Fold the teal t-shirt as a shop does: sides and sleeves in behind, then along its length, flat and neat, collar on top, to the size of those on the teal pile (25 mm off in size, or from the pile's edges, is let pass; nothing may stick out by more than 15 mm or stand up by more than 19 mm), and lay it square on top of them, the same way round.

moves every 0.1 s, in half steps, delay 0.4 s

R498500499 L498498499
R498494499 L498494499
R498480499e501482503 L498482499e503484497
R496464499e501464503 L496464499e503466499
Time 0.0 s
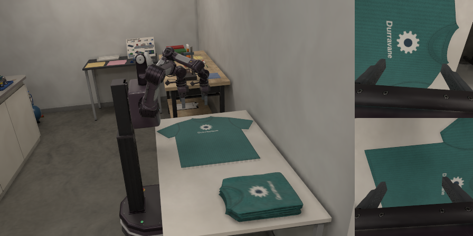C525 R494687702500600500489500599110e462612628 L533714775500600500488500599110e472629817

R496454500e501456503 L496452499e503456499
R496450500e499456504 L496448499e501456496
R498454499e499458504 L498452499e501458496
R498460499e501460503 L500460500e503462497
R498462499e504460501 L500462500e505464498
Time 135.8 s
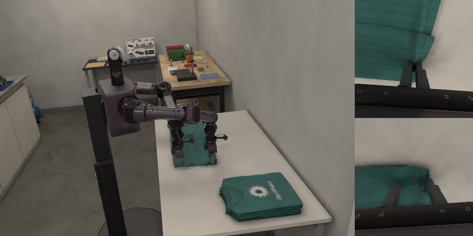C525 R534762648499600500512500401047e505655591 L484763642500600500512500401007e464660705

R497510501
R498512499
R496508499
R496504499
hold
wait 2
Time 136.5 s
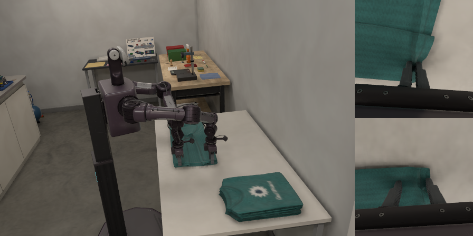C525 R534764648499600500512500401047e505656592 L484763643500600500512500401007e464660705

R496504499
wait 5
R498504499500500500496
hold
hold
R496504499
R496504499498500499496
hold
hold
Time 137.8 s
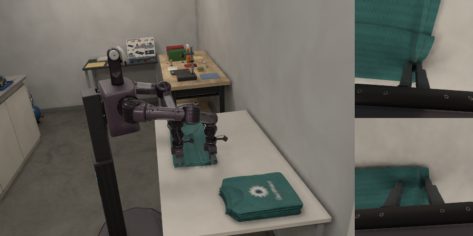C525 R534764648500600500512500401043e505656591 L484763643500600500512500401007e464661705

hold
R496504499500500500495
hold
hold
hold
R496504499497500501496
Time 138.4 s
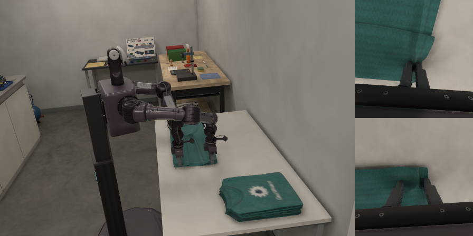C525 R534764649500600500512500401039e505656591 L484763643500600500512500401007e464661705

hold
hold
R497504497500500500500
R497504497500500500496
hold
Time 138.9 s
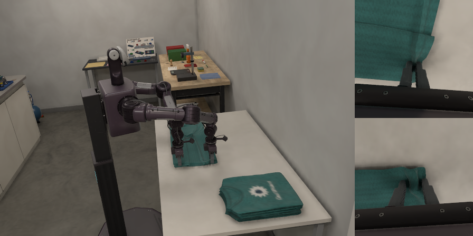C525 R534764649500600500512500401031e505656592 L484763642500600500512500401007e464661705

hold
hold
R498504499500500500495
hold
R496506499
hold
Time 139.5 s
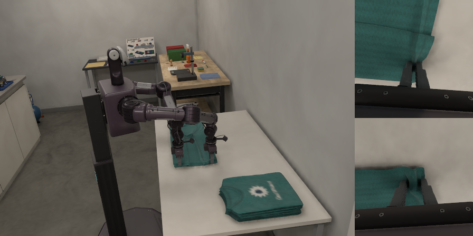C525 R534764648500600500512500401027e505656591 L484763643500600500512500401007e464661705

R496504499498500499496
hold
hold
hold
R496506499500500500495
hold
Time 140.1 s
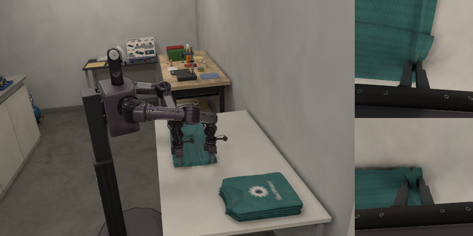C525 R534763648500600500512500401019e505656591 L484763642500600500512500401007e464661705

hold
R496504499
R496504499499500502495
R496506499
hold
hold
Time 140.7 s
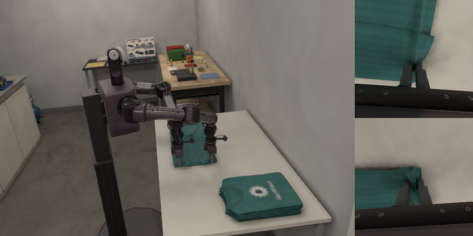C525 R534764648500600500512500401015e505656591 L484763643500600500512500401007e464661705

R496504499500500500497
hold
R498506499
hold
R496506499498500499497
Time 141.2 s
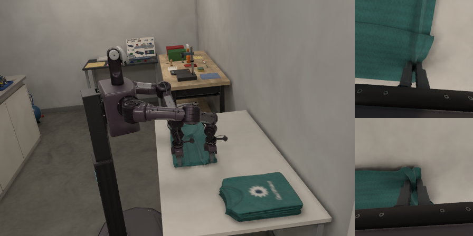C525 R534763648500600500512500401008e505656591 L484763642500600500512500401007e464661705

hold
R496504499
hold
hold
hold
hold
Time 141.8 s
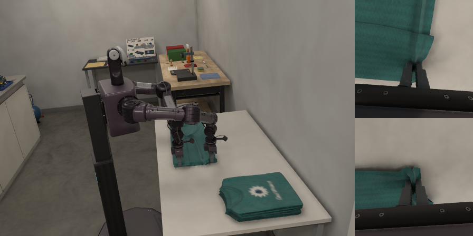C525 R534763648500600500512500401007e505656592 L484763643500600500512500401007e464661705

hold
hold
R496506499
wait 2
R496492505 L498488506
R496478509 L497476512
R496466516 L496466516
R495460517 L494462519
R496456520 L494458519498500499500
R496456522497500501500 L496456522
R495458524 L497456523497500501500
R497458523496500499500 L497456523496500500500
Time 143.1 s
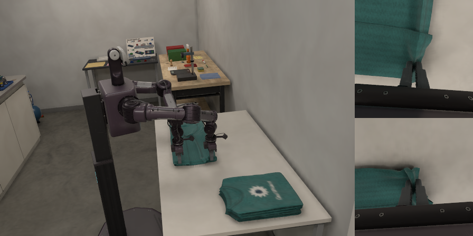C525 R534760650500600500512500401007e505654592 L484759645500600500512500401006e464658708

R496458522 L496456522496500499490e494458530
R496456522498500499500e500472528 L496456522498500499500e494450521
R496456522496500500500e499464534 L495454524e491458522
R497456525e497468535 L495454524497500501500e490468530
R497458525e496470531 L495456524496500500500
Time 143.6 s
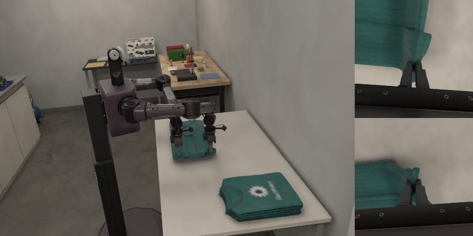C525 R533748656500600498512498401007e506649595 L484747650500600498512498401006e464651717

R497460525496502499500e495466535 L497458525e486466531
R497458525e493468540 L497458525498500499500e484454524
R495458524496500500500e491468539 L494458526496500499500e481462531
R495458524496500500500e489470543 L493458527496500500500
R495460528496500499500e487472542 L495458528496500500500
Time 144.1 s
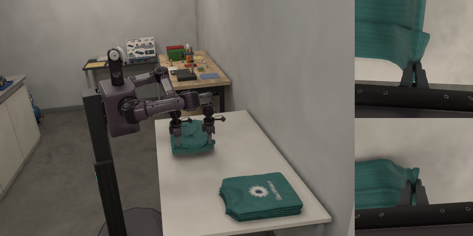C525 R533737662500600496512496401007e505641602 L483735657501600495512495401005e461640725

R495460528496500499500e485470543 L497458529496500499500
R495460528496500500500e482470545 L495460528496500500500
R496460526496500500500e482476545 L494460526
R494460526496500499500e481478542 L494460526498500499500
R495460524496500499500e479476543 L497460525496500499500
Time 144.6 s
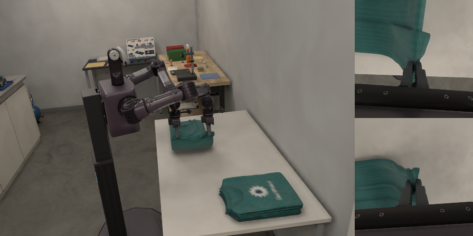C525 R532726669500600492511492401007e502631611 L483723664501600492512492401005e456631734

R496462522496500499500e479480543 L495462524496500500500
R496466520496500499500 L496464522e475474520
R497472518 L496470520498500499500e473466513
R497476514497500501500e480488533 L499476514498500499500e478476511
R496482509e482488529 L496482509
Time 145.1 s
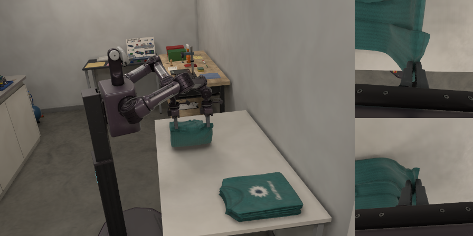C525 R532715677501599489511489401007e497623621 L482712671502599489512489401005e449626743

R498488506498500499500e487494521 L496488505
Re496502509
hold
hold
hold
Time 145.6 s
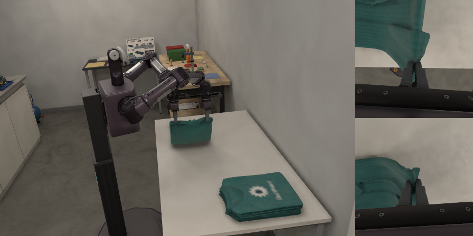C525 R532708682501599486511486402007e492618628 L482705676502599487512487402005e443620748

L498500499
R495500496 L499500497
hold
hold
R499498497
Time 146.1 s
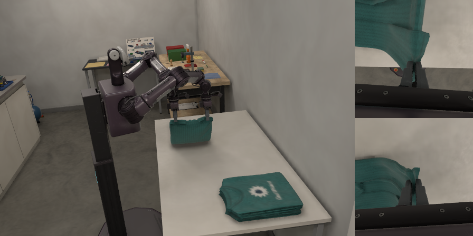C525 R532708682501599486511486402007e492618629 L482704676502599487512487402005e443619748

hold
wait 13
B501503500
B503511500
B506522500
B510533500
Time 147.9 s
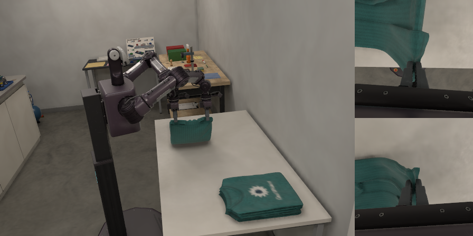C525 R532708681501599486511486402007e492618629 L482705676502599487512487402004e443620748

B513542500
B515550500
B516555499
B517557499
L495498496 B517558500
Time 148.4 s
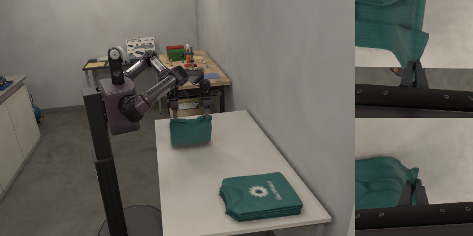C525 R531708689501599487511487402007e491618638 L481705684502599488512487402004e442620757

B516556500
B515551499
B513545500
B511536500
B508526500
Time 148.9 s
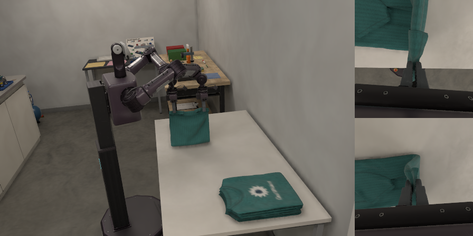C525 R528708721501599486511486402007e488618669 L478705716502599487512487402004e440620788

B504515500
hold
hold
hold
hold
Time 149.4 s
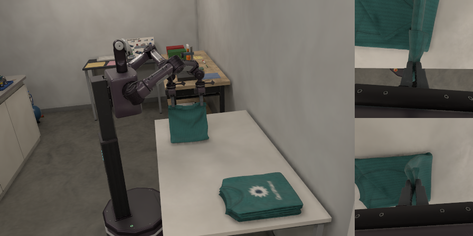C525 R526708746501599485511485402007e486618692 L476705741502599486512486402004e438620811

hold
hold
hold
hold
hold
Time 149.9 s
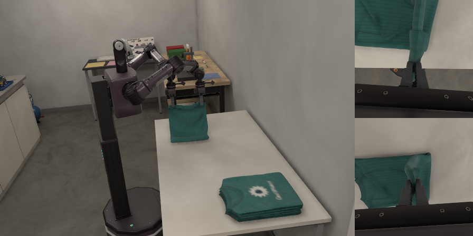C525 R526708745501599486511486402007e486618693 L476705740502599487512487402004e437620812

hold
hold
hold
hold
hold
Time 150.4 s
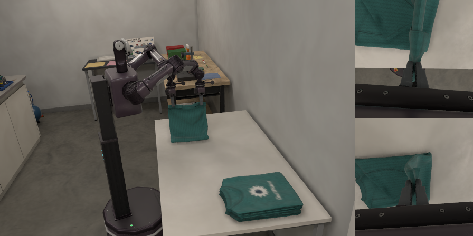C525 R526708746501599486511486402007e486618693 L476705741502599487512487402004e437620812

R498498495 L498498495 B500502500
R497498490 L499498491 B501503500
R497498490 L499500491 B501504500
R500500489 L498500488 B502506500
R500500485 L499498487 B502507500
R498498482 L500498485 B502508500
R499498480 L499500480 B502509501
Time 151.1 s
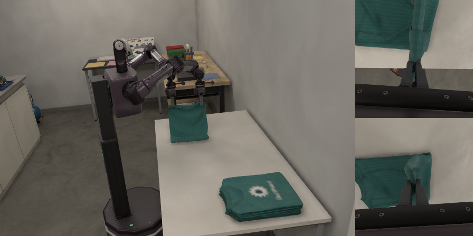C525 R526708746501599486511486402007e486618693 L476705741502599487512487402004e438620812

R498498478 L500498478 B503510500
R499498476 L500498478 B503511500
R501498475 L501498475 B503512500
R501498475 L501498475 B503513500
R500498472 L500498472 B504514500
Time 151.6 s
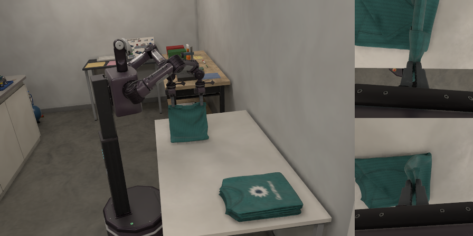C525 R526708746501599486511486402007e487617693 L476705741502599487512487402004e439620813

R499498470 L498500471 B504514500
R499498470 L501500470 B504515500
R502498468 L502498468 B504515501
R502498468 L500498468 B504516501
R500500468 L502498468 B504516500
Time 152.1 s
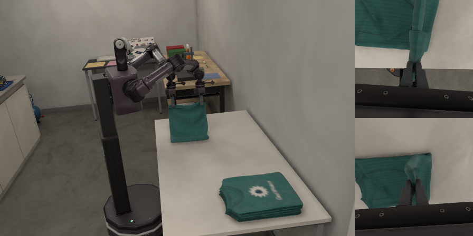C525 R526708746501599486511486402007e487616694 L476705741502599487512487402004e442620815

R500500468 L500498468 B504516500
R500498468 L500498468 B504516500
R501498466 L502500468 B504516500
R500498468 L501500470 B504516500
R501498470 L501498470 B504516500
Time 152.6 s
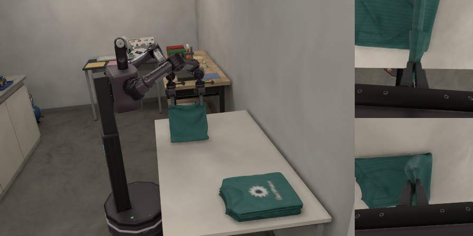C525 R526708746501599486511486402007e487615695 L476705741502599487512487402004e444620816

R501498470 L500498472 B504515500
R500498472 L500498472 B504514500
R500498472e496496488 L500498472 B504514500
R500498472 L500498474 B503514500
R498498478 L498498478e503496477 B503513501
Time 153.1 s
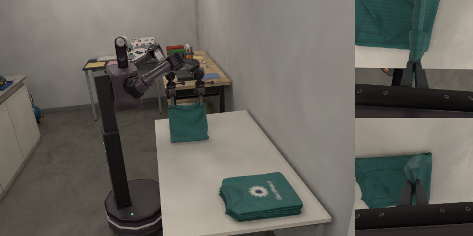C525 R525708746501599486511486402007e486614696 L476705741502599487512487402004e446620817

R498498478 L498498478 B503512501
R499498480 L499498480 B503510500
R501498481 L501500481 B502509500
R500498483 L500498483 B502508500
R497498486 L500498485 B502508500
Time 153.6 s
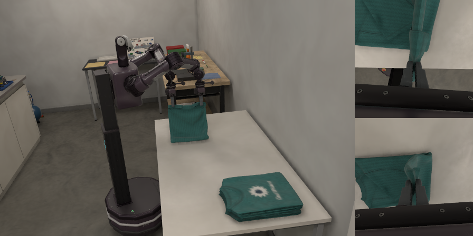C525 R525708747501599486511486402007e484613698 L475705741502599487512487402004e446620818

R497498490 L497498490 B502507500
R498498493 L498498493 B501505500
R498498493 L498498495 B501503500
L498498495 B501502500
R497498497
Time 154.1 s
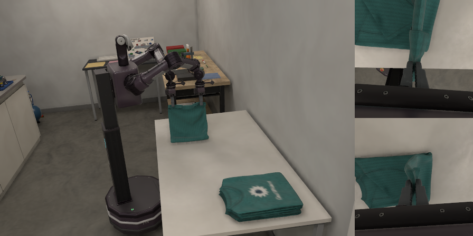C525 R525708747501599486511486402007e483613699 L476705741502599487512487402004e446620818

hold
hold
hold
hold
R497508507498500499500 L496508509
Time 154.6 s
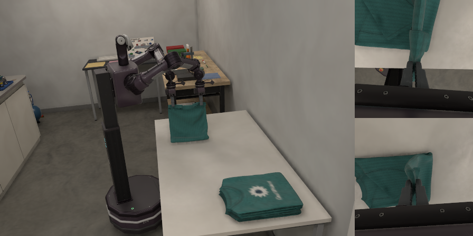C525 R526708747501599486511486402007e483613700 L476705741502599487512487402004e446620818

R496516516 L495518517498500499500
R494522521496500499500 L495524524496500500500
R495524524496500499500 L496526526494500500500
R495526524496500499500 L495528528494500498500
R495528524494500498500 L493530527496502500500
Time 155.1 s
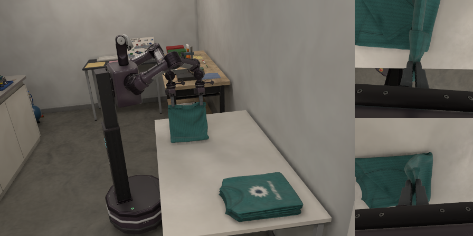C525 R525709747501599486511486402007e483613701 L475705742502599487512487402004e446621819

R493528523 L493532527496502500500
R494528526496500499500 L493532527494500500500
R494528526496500500500 L495530528
R494528526496500500500 L495530528496500499500
R494528526496500499500 L495530528494500498500
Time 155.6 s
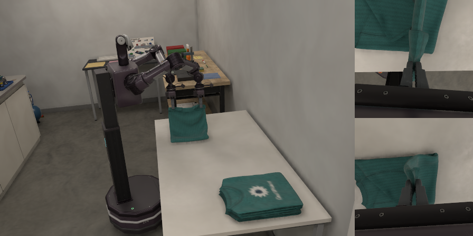C525 R525716753502598482511482402007e486617708 L475713749502598483512482402004e447625828

R494530526494500498500 L493532527
R494530526 L493532527496500500500
R494530526496498499500 L493532527496500500500
R494530526496498499500 L495532528496500499500
R494530526496500499500 L493532527496500499500
